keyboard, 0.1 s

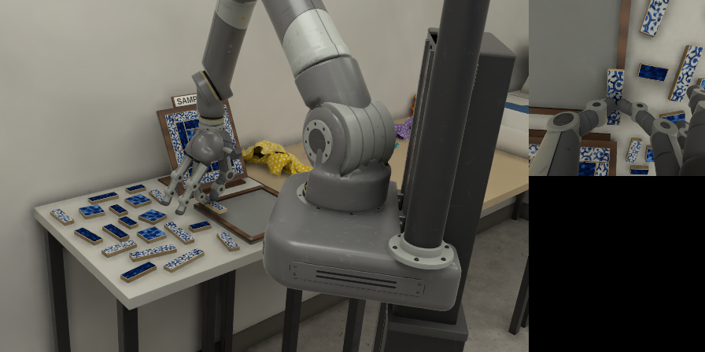R -99 623 1352, 0 100 0, -75 0 -66, 2, tips 0 -15 176, 30 107 170, 0 11 178, -30 107 170. Base. Camera 1482, 2 39 92, 100 -6 0

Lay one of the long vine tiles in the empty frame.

> d2 x2
